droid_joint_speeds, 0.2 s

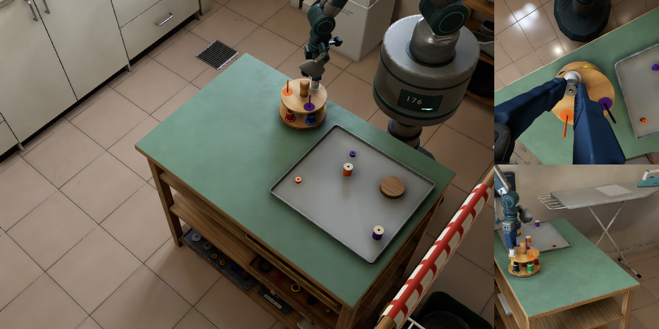R joints 62 23 126 0 31 6, 229 -375 980, 0 1 -100, 93 37 0, 18. Torso joints 247. Base. Camera 1568 -211 2331, -55 -18 -81, -26 96 -4

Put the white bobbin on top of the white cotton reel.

[0.00, 0.05, 0.01, 0.00, -0.06, 0.00, 0.86, 0.000, 0.000, 0.000, 0.00]
